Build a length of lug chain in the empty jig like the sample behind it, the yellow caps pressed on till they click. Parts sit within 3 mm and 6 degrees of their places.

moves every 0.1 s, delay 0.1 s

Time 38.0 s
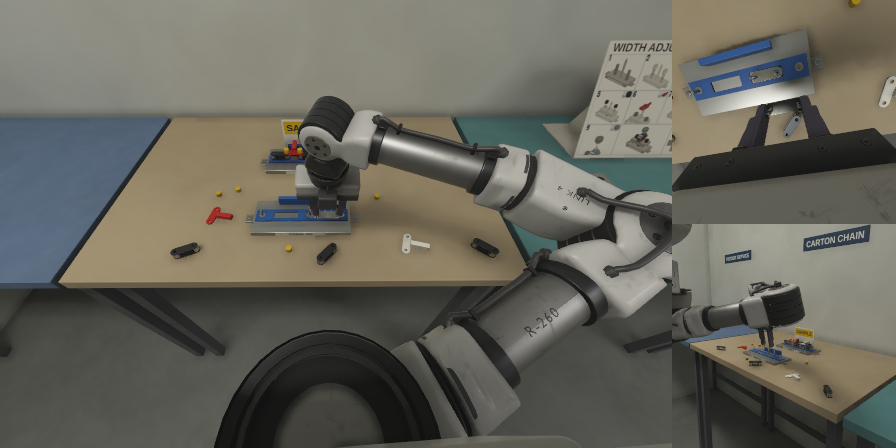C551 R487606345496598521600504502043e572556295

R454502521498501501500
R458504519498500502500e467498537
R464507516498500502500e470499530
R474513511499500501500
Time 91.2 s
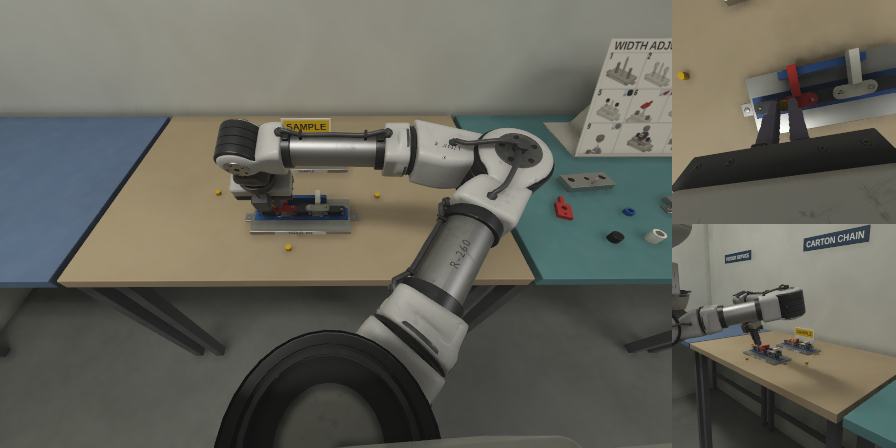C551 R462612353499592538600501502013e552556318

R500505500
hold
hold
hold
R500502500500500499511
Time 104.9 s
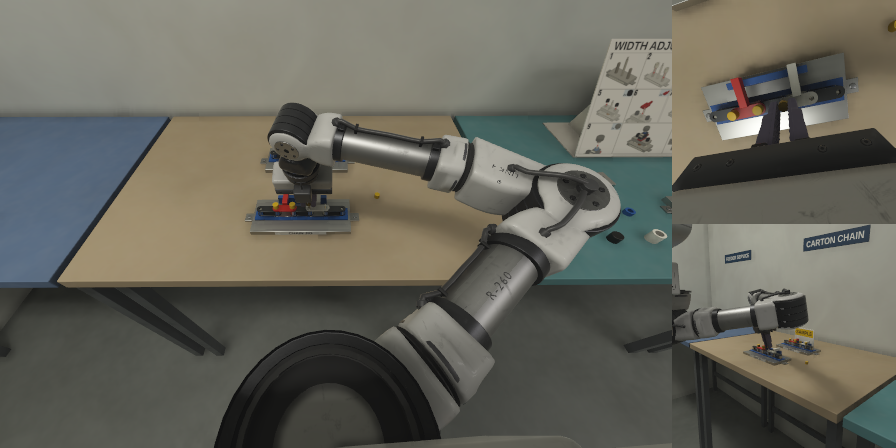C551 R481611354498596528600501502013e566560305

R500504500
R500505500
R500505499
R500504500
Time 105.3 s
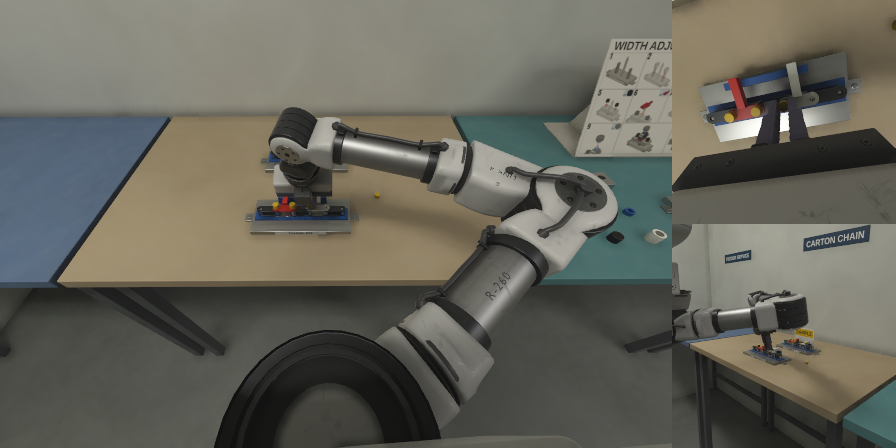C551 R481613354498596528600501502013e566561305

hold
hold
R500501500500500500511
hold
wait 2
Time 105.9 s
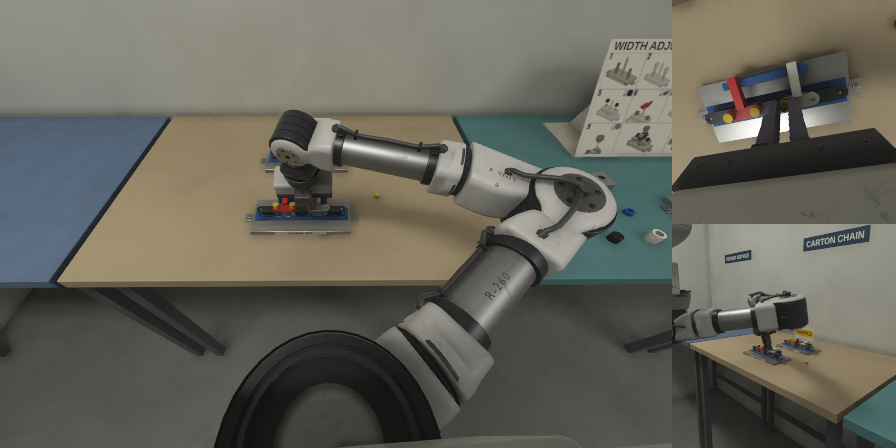C551 R481614354498596528600501502019e566561305

hold
hold
R500495500
R501487500
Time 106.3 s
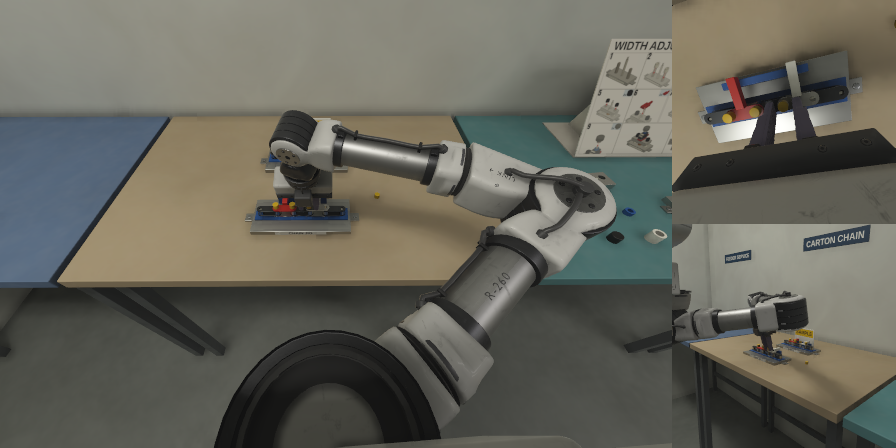C551 R481613354498596528600501502024e566561305

R508481503
R519479508e508490487
R530482513501501500500
R539488516502501500500
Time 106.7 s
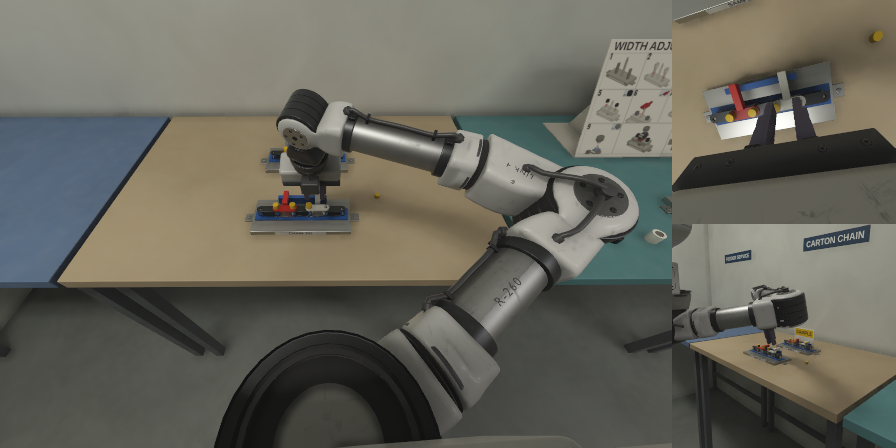C551 R488605357499596529600501501024e570558300

R544495518502501500500
R546498519503502500500e515505475
R546501519503502499500
R546504518502502499500
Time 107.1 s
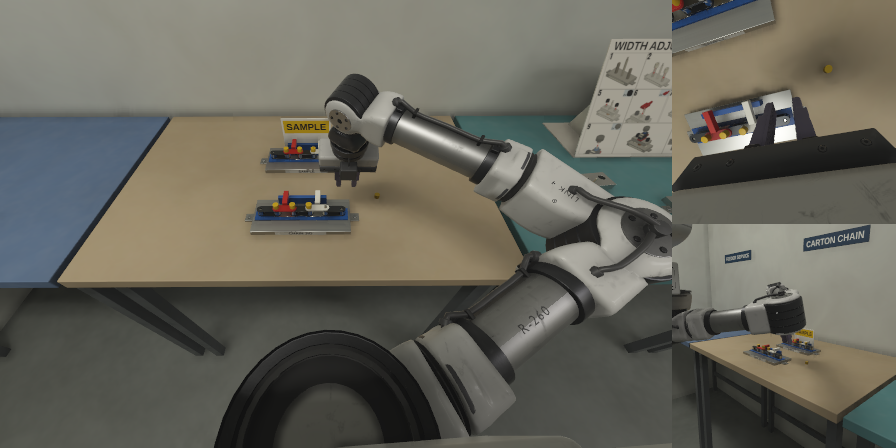C551 R507604365499595532600501499024e577561289

R542511517502501500500
R536518514502501500500
R524521510e506510489
R511518505501501499500e503507495
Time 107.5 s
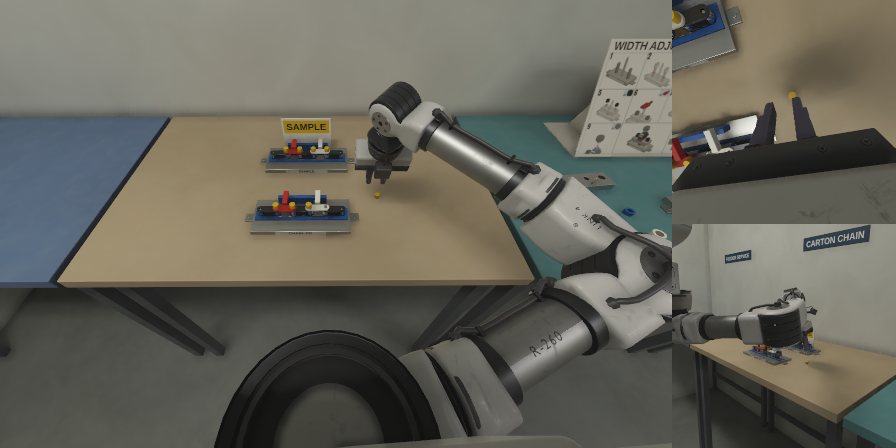C551 R522610372500594534600501497024e580567283

R503513501e501507499
Re501504499
hold
R500499500
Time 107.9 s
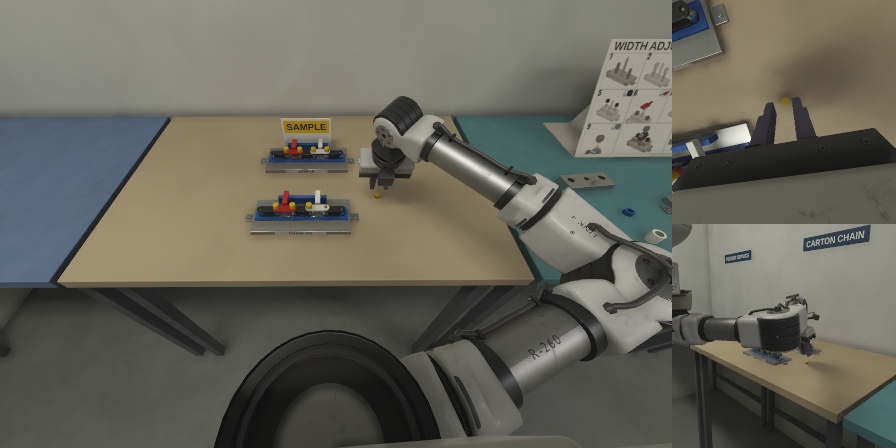C551 R523614372501594535600501497024e581569282

hold
R500504500
R500512501
R500517501
R500517500
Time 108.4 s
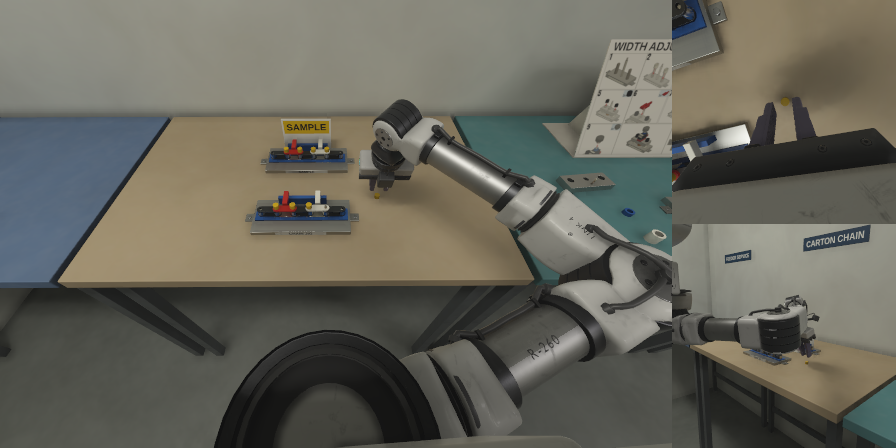C551 R523617372501594535600501497024e581572283

R500515500
R501512500
R500509500
hold
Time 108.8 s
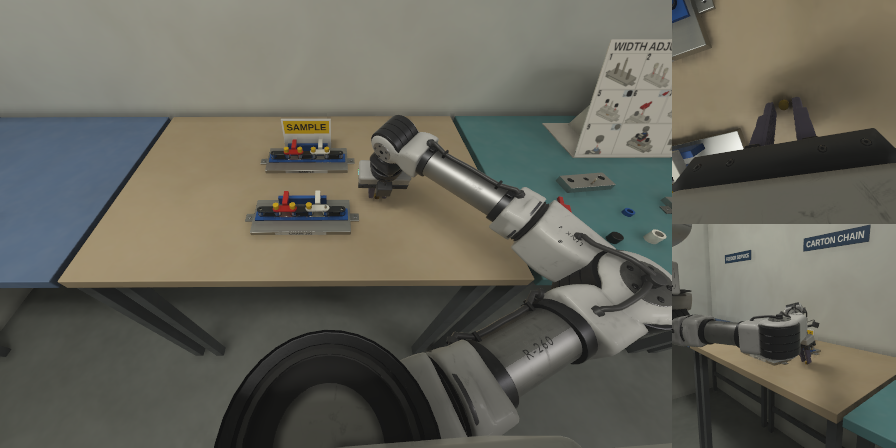C551 R523623372500594535600501497024e581575282

hold
hold
R500500500500500500477
hold
hold
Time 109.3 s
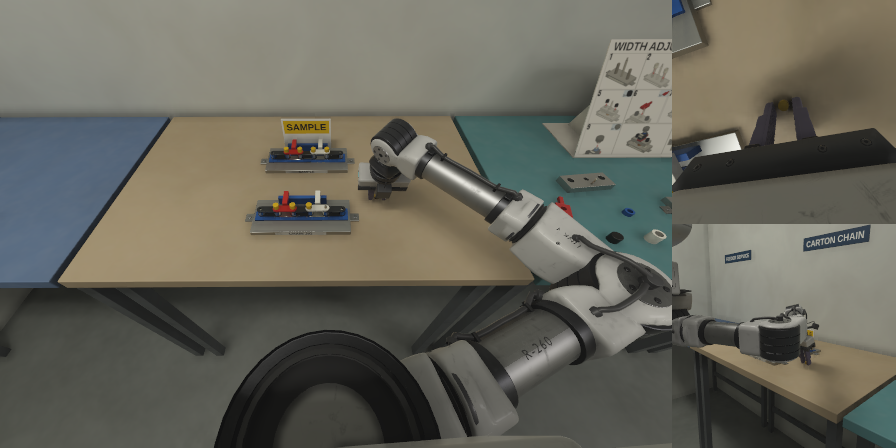C551 R523623372500594535600501497020e581575282

hold
hold
hold
R500495500
R500487500
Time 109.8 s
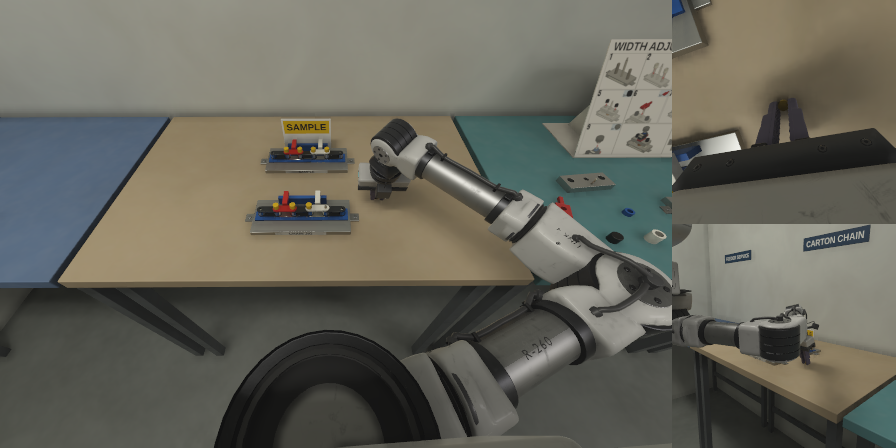C551 R523623372500594535600501497013e581574282

R498477499e499483501
R493469496500499500500
R483468491
R472474485500499500500
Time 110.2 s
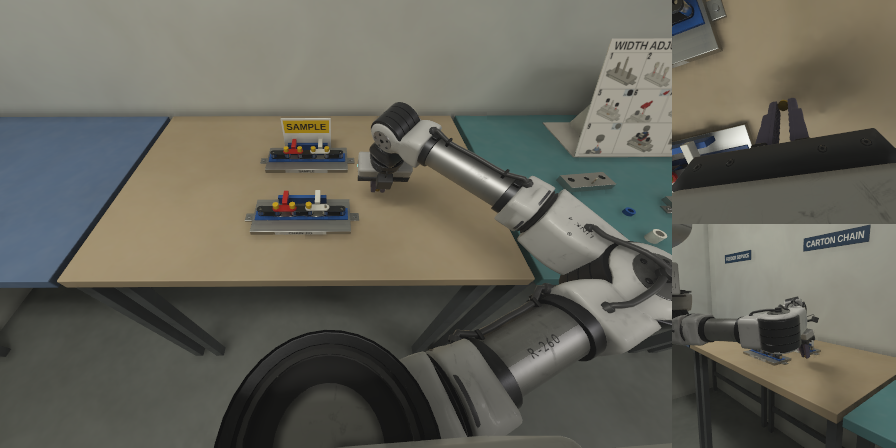C551 R521612371500594535600501497013e580567283

R463483481500498500500
R458492478e492488514
R456498477500498501500e490489516
R457501477
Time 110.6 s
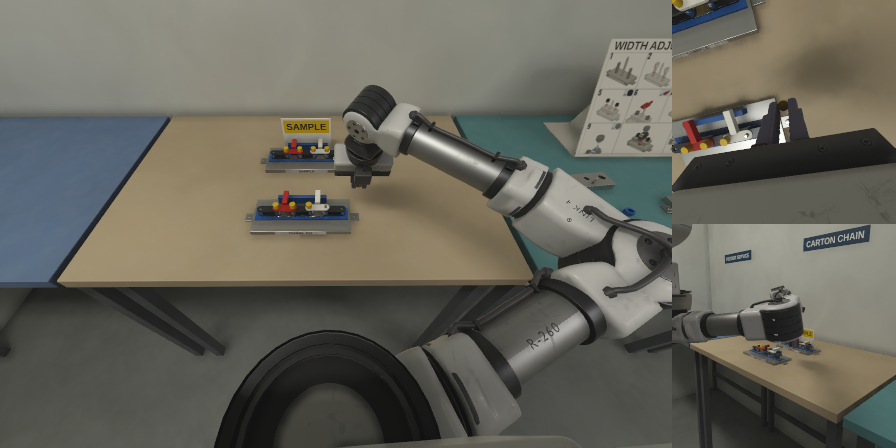C551 R505606362500593535600500499013e577562289

R464503480
R474505485499499500500
R484508491
R493511496
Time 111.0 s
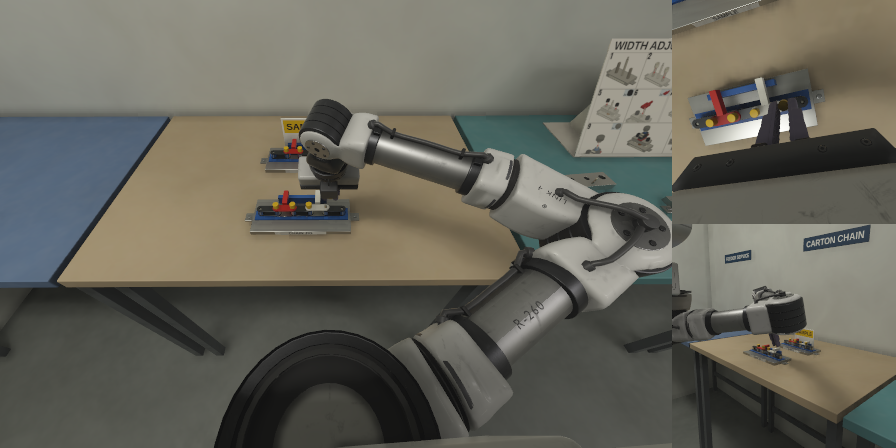C551 R492607354499594535600501501013e573561295

R498510499
hold
hold
hold
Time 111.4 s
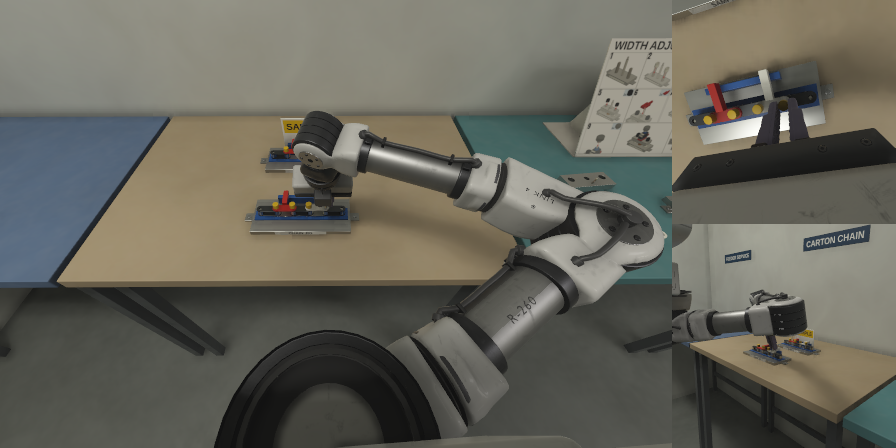C551 R490610354499594535600501501013e573562295

R501501500
R500503501
R500504501
R500504500
R500504500
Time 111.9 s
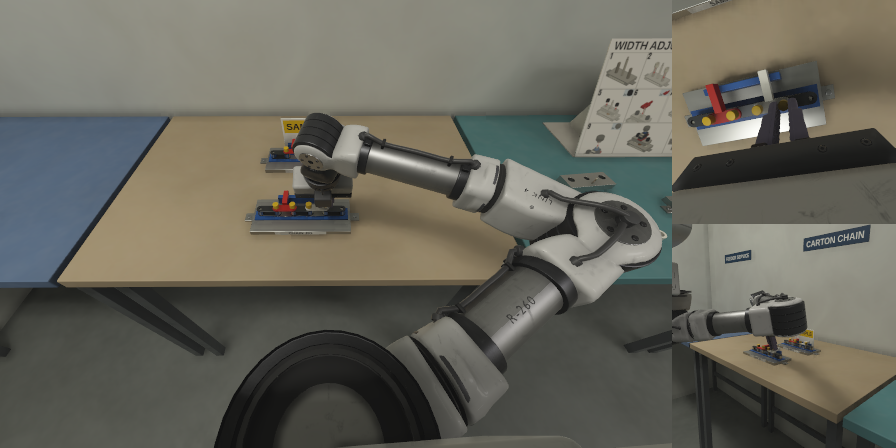C551 R490612354499594535600501501013e573563295

R500504500
R500504500
hold
hold
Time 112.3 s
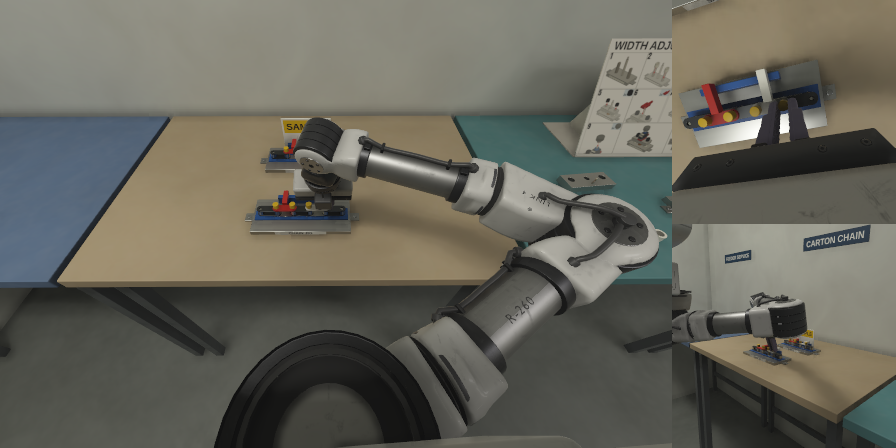C551 R490613354499594535600501501013e573564296

R500500500500500500511
hold
hold
hold
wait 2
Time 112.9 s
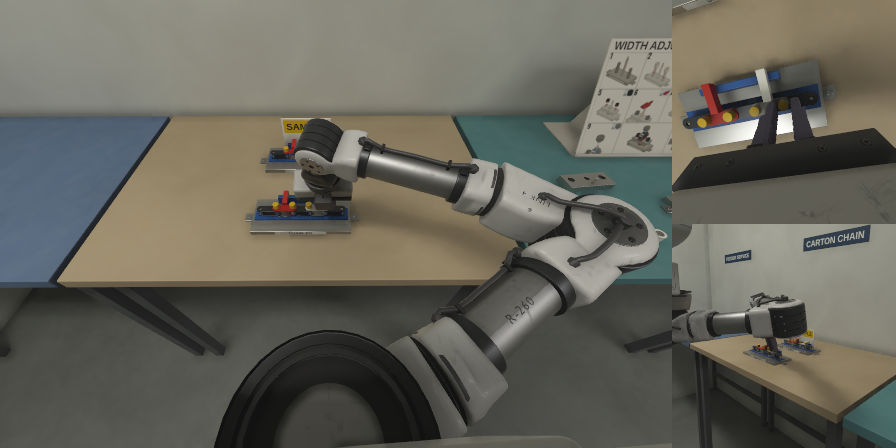C551 R490613354499594535600501501024e573564296

hold
R500497500
R500493500
R500492500
R500493500
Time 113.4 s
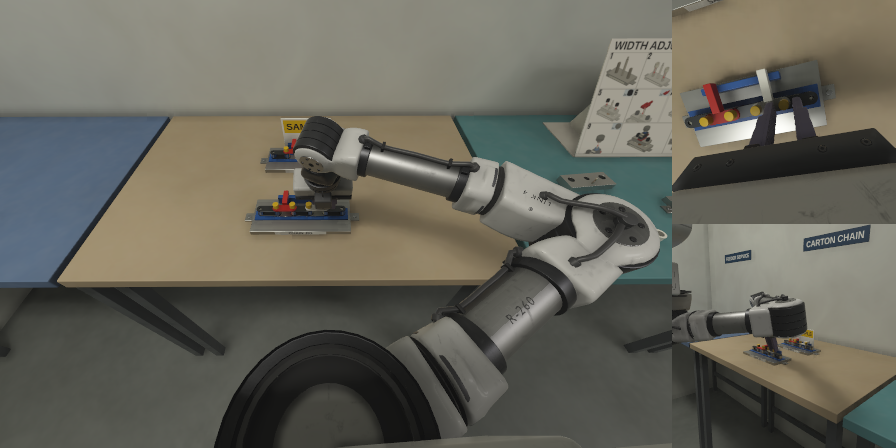C551 R490611354499594535600501501024e573563295

hold
hold
hold
R500500500500500500476
hold
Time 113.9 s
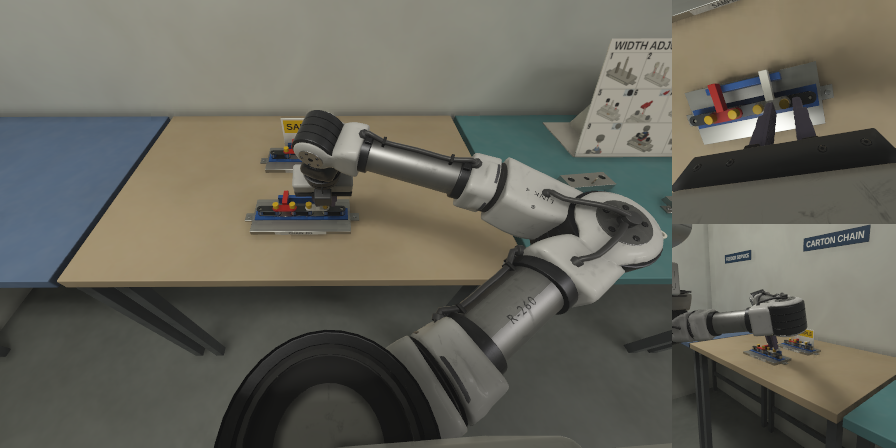C551 R490610354499594535600501501024e573563295

hold
hold
hold
hold
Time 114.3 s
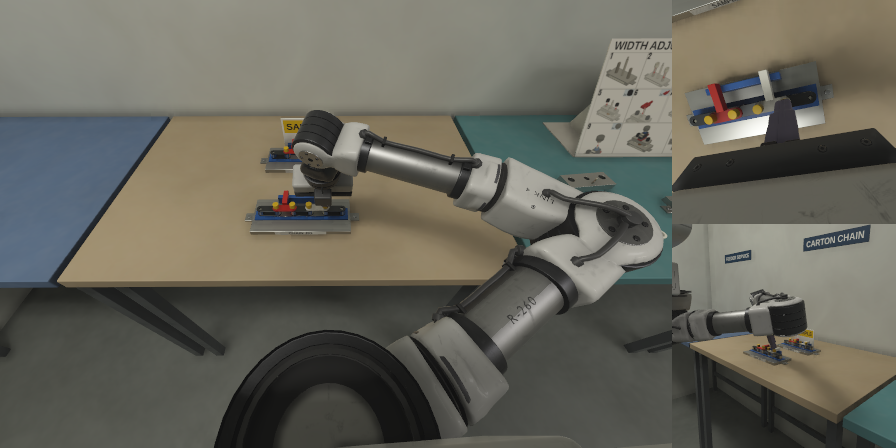C551 R490610354499594535600501501000e573562295

R500500503
R500501508e498498503
R500504509e498498503
R500507504
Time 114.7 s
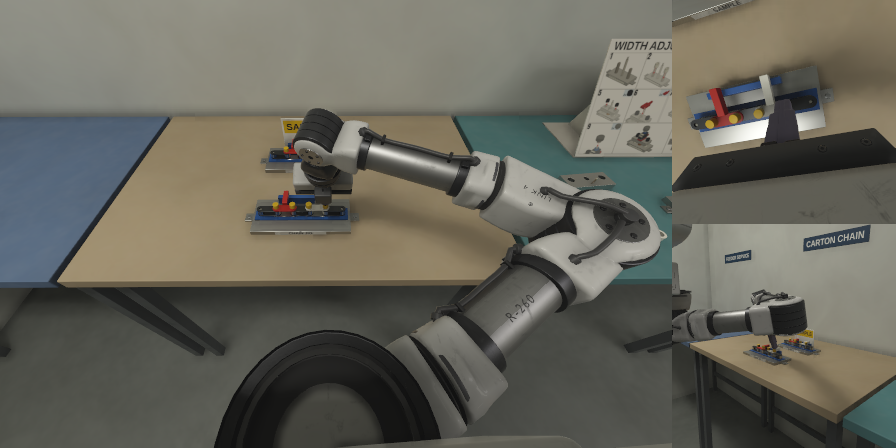C551 R490611356499594535600501501000e573562296

R500509501
R500513501
R500514501
hold
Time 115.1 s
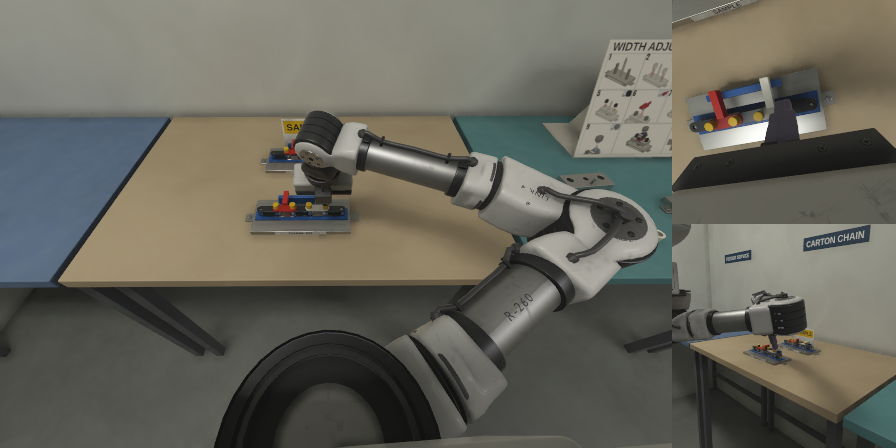C551 R490611357499593536600501501000e573563297

hold
R500505501
R498497501
R490494502
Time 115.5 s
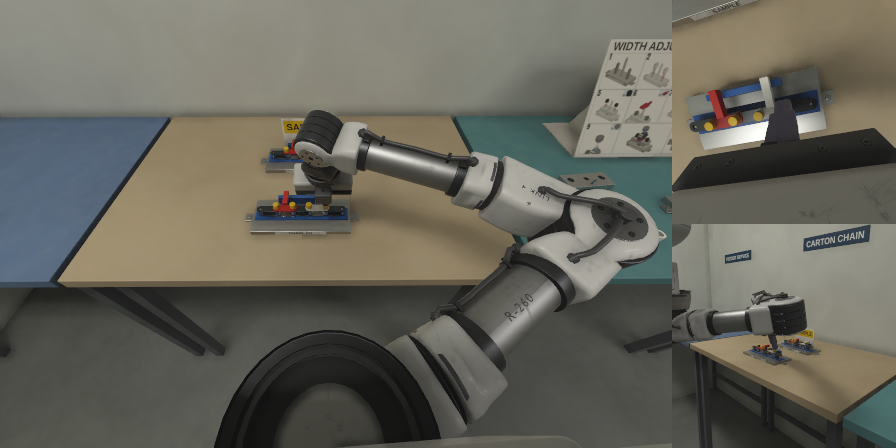C551 R490611356499594535600501501000e572562297

R482494501
R478498500
R479503500
R487507500
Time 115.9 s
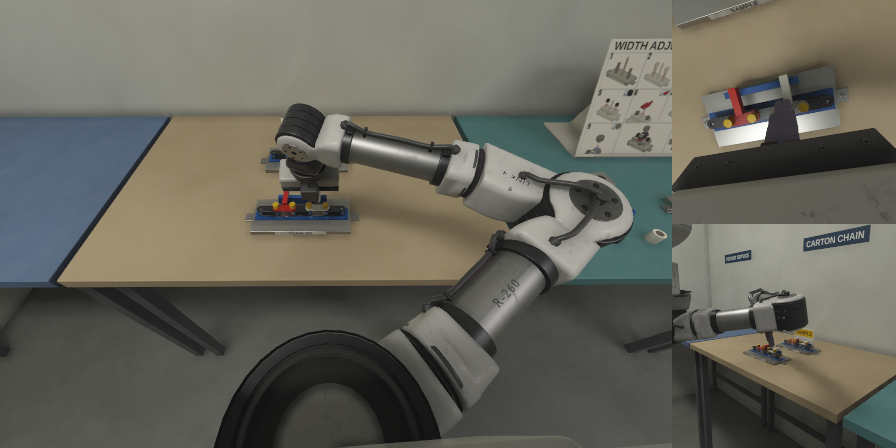C551 R482610356499594535600501501000e567561304

R495510499e497502504
R499511499e501503500
R499514500e501504500
R500514500
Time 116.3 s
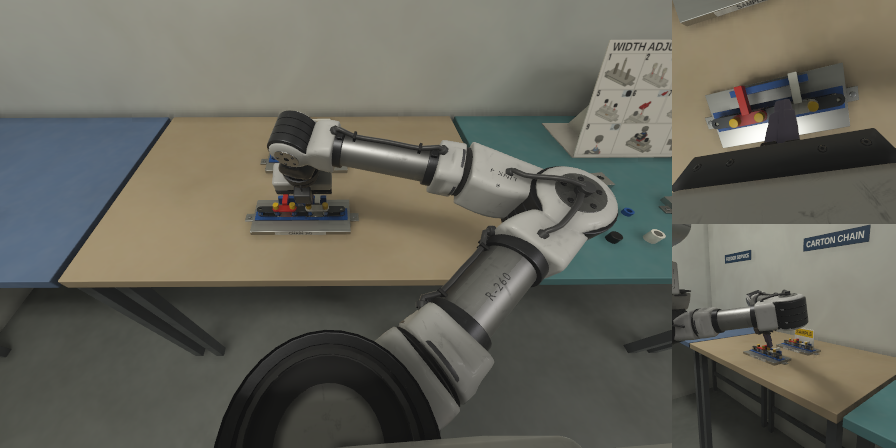C551 R481611357499593536600501501000e566561305

hold
hold
R499504499
R497497499
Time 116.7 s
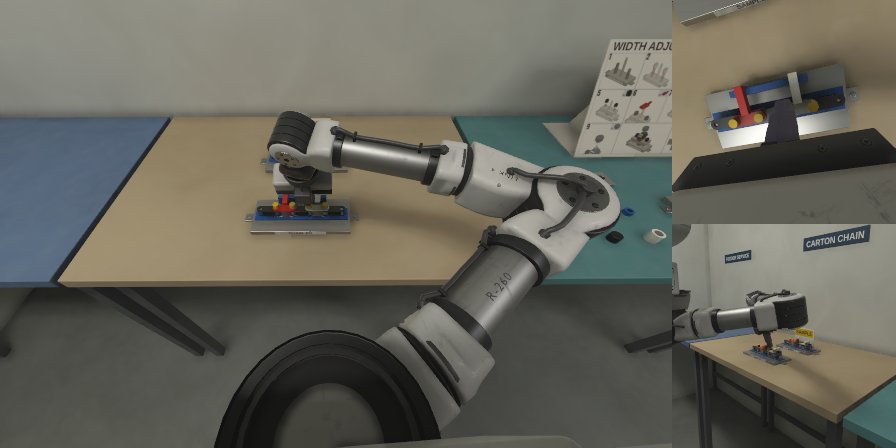C551 R481611357499593536600501501000e566560305

R490494500
R482493500
R478498500
R479503501
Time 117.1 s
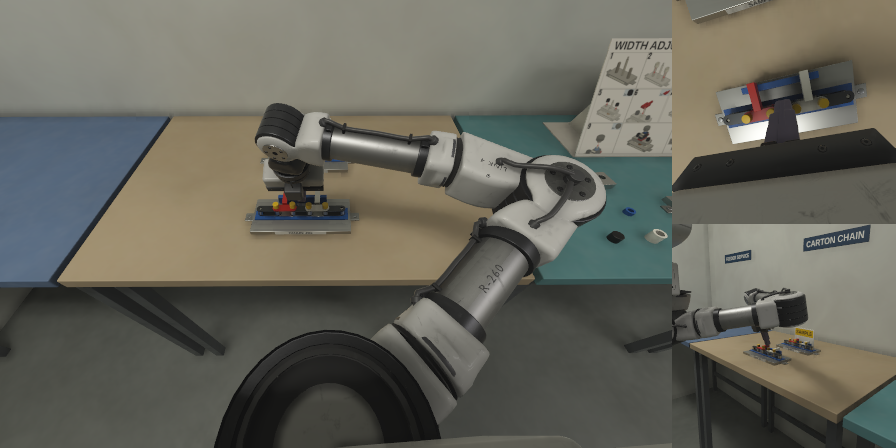C551 R474609356499594535600501501000e562559310

R487508500
R495510499
R500511500
R500513500500500500500
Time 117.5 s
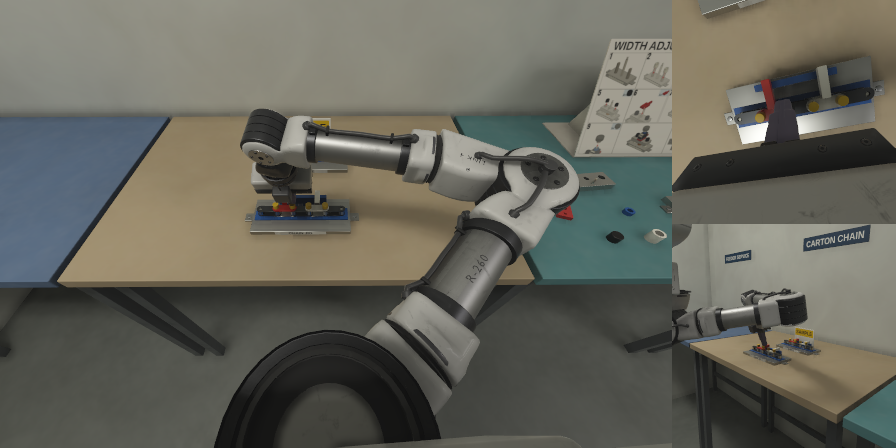C551 R471611357499593536600501501000e559560313

R500514500
hold
hold
hold
R500504500e500496499
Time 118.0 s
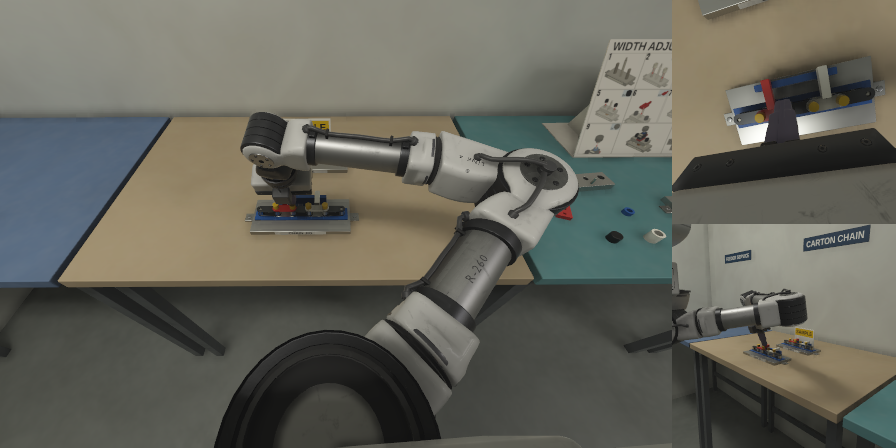C551 R471611357499593537600501501000e559560313

R498497500e499494500
R490494501e493495506
R482493500
R478498500
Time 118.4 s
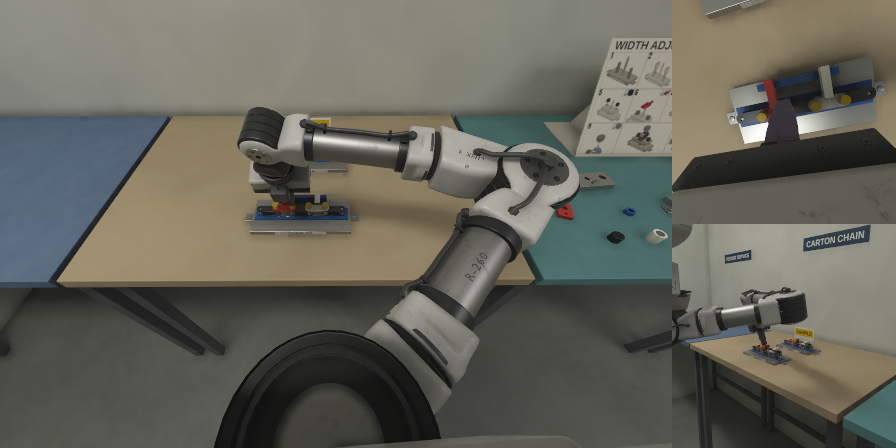C551 R468609356499594535600501501000e556558315

R479503500
R487508500
R496510500
R500510500
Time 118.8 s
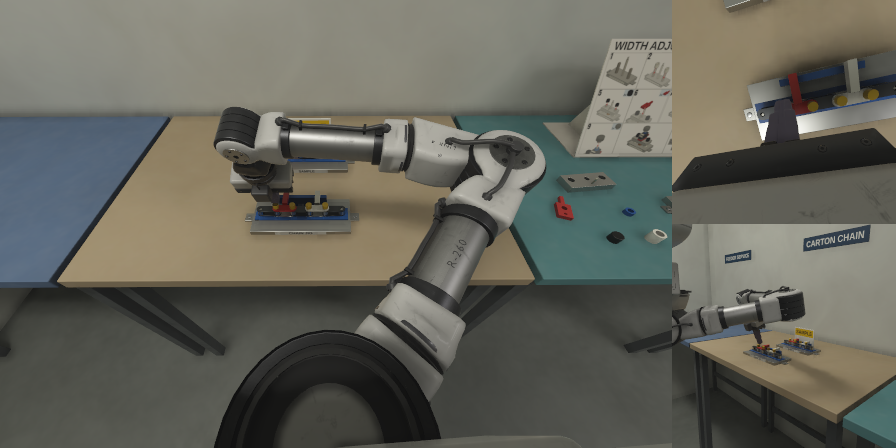C551 R461611356499594535600501501000e551558319

R501513500
hold
hold
hold
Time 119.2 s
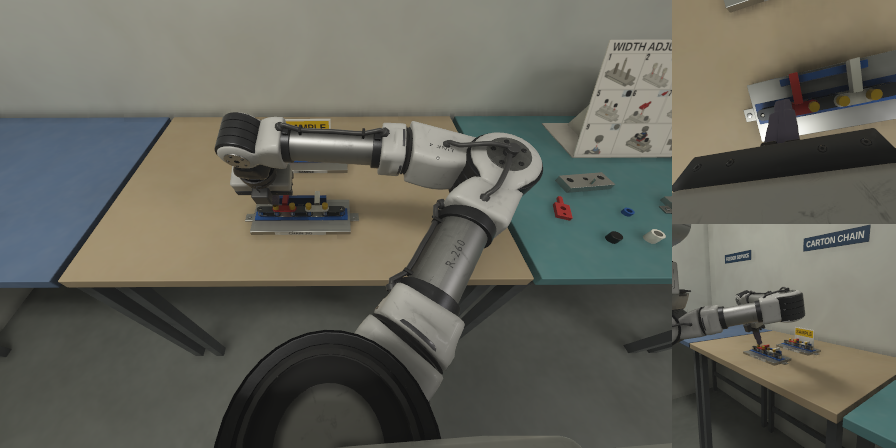C551 R461611357499593536600501501000e551559319

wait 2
R500504500498500500540
R500494500498500500540
R501477499499500500540e501486496
R503462497500500500540e503479493
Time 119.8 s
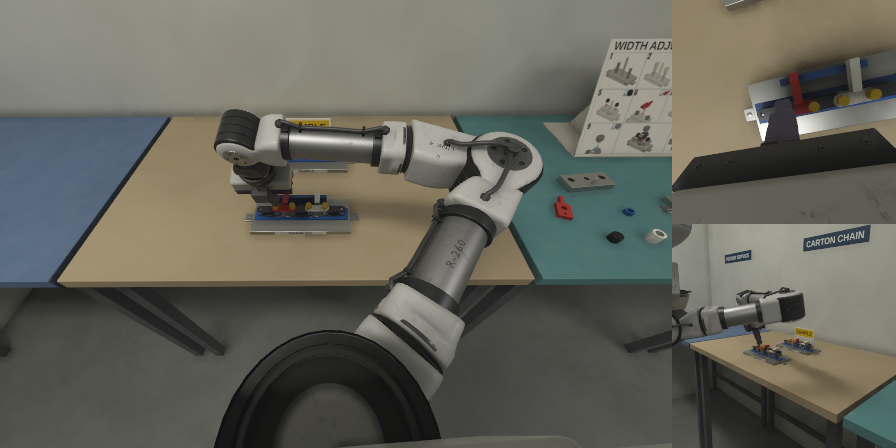C552 R461609356499594535600501501000e551556318

R511463491500500500540e509482488
R518471485500500500540
R525481479
R528489476
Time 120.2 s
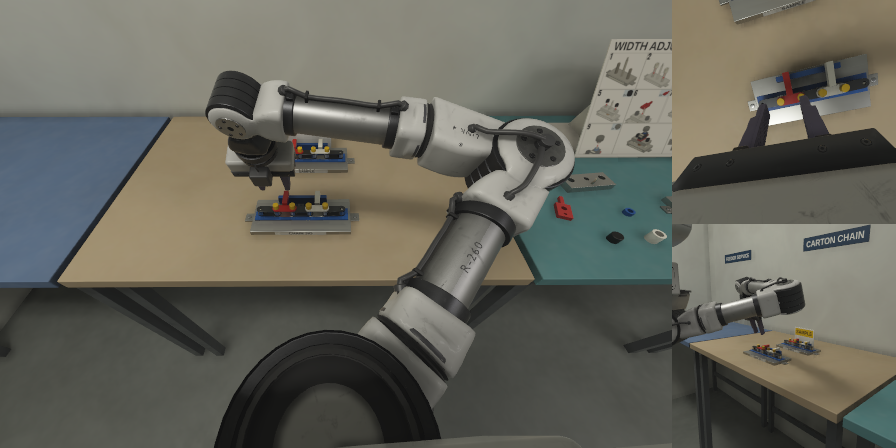C551 R467595351499594535600501501057e557551311

R523496481
R515499488
R507500494
hold
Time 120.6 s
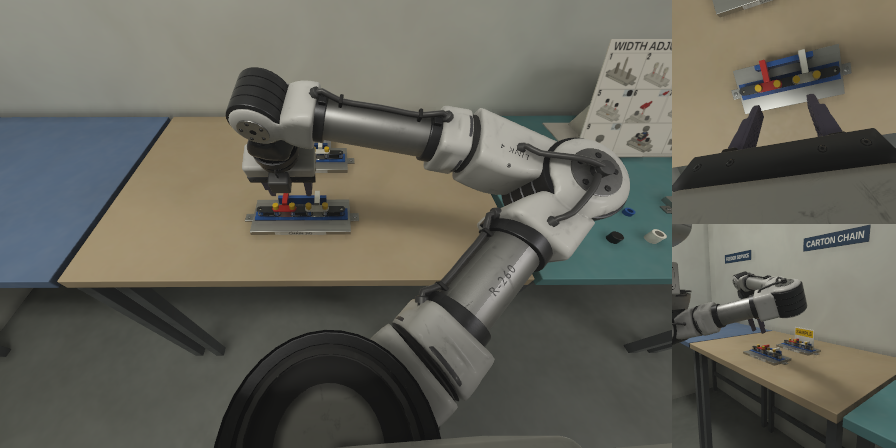C551 R476593344499594535600501501061e564552305

hold
R500500500
hold
hold
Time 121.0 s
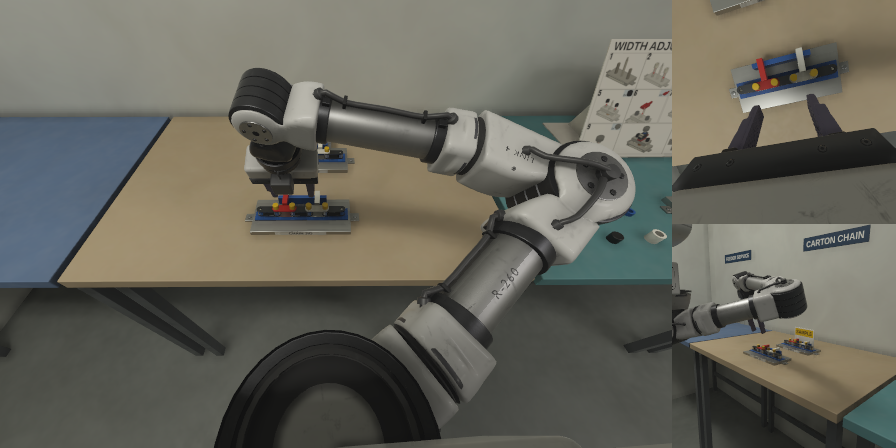C551 R476593344499594535600501501061e564552305

hold
hold
hold
hold
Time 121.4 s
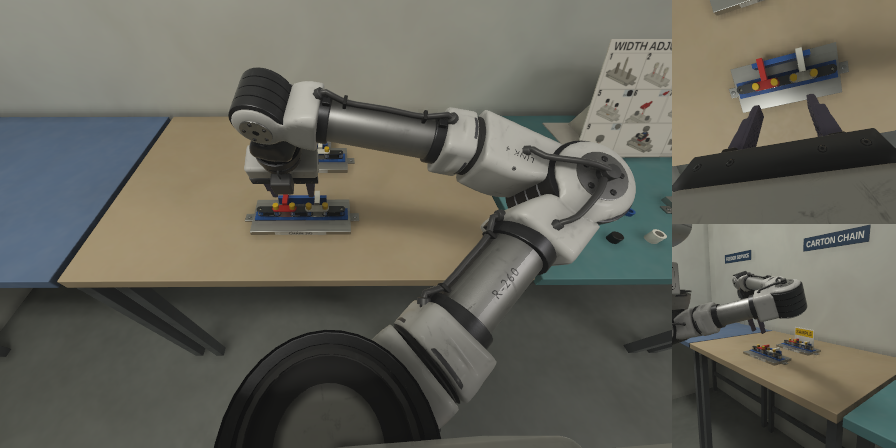C551 R476593344499594535600501501061e564552305

done
